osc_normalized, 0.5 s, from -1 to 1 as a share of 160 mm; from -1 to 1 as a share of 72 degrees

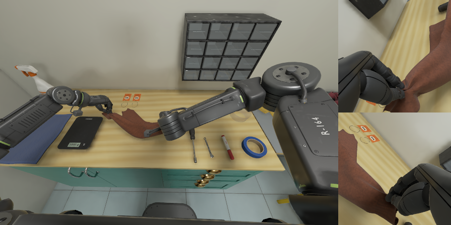R 447 37 1051, 11 2 -99, 98 18 12, 0, tips 11 45 99, 18 42 104, 2 49 106, -10 41 102, -23 42 92. L 529 320 1051, 8 -9 -99, -70 71 -12, 0, tips 12 -32 105, 18 -42 105, 4 -41 106, -11 -38 103, -24 -40 92. Base. Head 2 49. Camera 132 4 1504, 66 2 -75, 3 -100 0

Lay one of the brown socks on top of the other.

[0.189, -0.058, -0.266, 0.000, 0.000, 0.000, 1.00, 0.000, 0.000, 0.000, 0.000, 0.000, 0.000, 0.000, 0.000, 0.000, 0.000, 0.000, 0.000, 0.000, 0.000, 0.000, 0.189, -0.050, -0.265, 0.000, 0.000, 0.000, 1.00, 0.000, 0.000, 0.000, 0.000, 0.000, 0.000, 0.000, 0.000, 0.000, 0.000, 0.000, 0.000, 0.000, 0.000, 0.000, 0.000, 0.000, 0.000, 0.000, 0.000]
